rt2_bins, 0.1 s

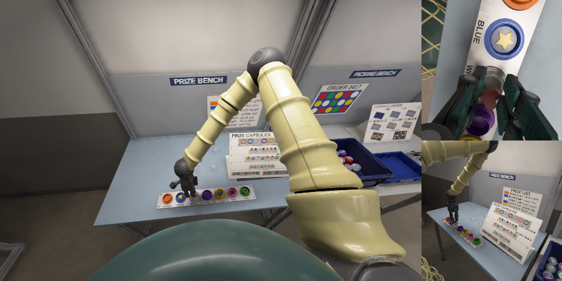R 483 41 78, -1 -1 -100, 100 -7 -1, 25. Base. Camera 130 -14 827, 69 -12 -71, -17 -99 0

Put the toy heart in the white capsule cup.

0 128 128 125 128 128 128 203 128 128 128
